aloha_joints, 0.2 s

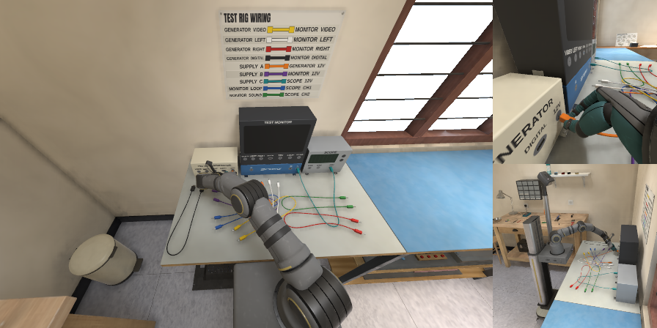R joints -29 69 14 59 103 -73 3, 619 201 50, 73 -3 -68, -4 -100 0, 0, tips 13 31 104, 13 49 106, 6 37 54. Torso joints 563. Base. Head -3 45. Camera 19 154 718, 71 -4 -71, -5 -100 0
[-0.512, 1.211, 0.241, 1.023, 1.791, -1.268, 0.051, 0.00, 0.013, 0.031, 0.104, 0.013, 0.049, 0.106, 0.006, 0.037, 0.054, 0.563, 0.000, 0.000, 0.000, -0.053, 0.784]

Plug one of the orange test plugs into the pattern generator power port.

[-0.511, 1.243, 0.241, 0.960, 1.787, -1.262, 0.020, 0.00, 0.018, 0.065, 0.084, 0.022, 0.012, 0.082, 0.006, 0.038, 0.053, 0.563, 0.000, 0.000, 0.000, -0.055, 0.784]
